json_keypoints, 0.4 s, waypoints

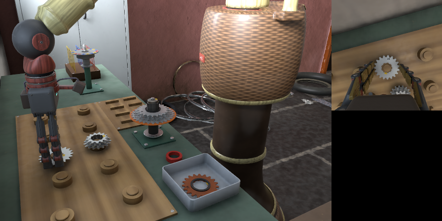R 715 432 31, 0 0 -100, 7 -100 0, 79. Camera 554 1088 421, -17 -90 -41, -98 18 0
{"arm": {"points": [714.8, 432.6, 151.2, 711.4, 481.6, 31.1, 718.3, 382.8, 31.4]}}

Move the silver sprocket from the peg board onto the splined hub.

{"arm": {"points": [617.0, 400.7, 248.2, 608.0, 443.3, 128.0, 626.8, 357.4, 128.3]}}
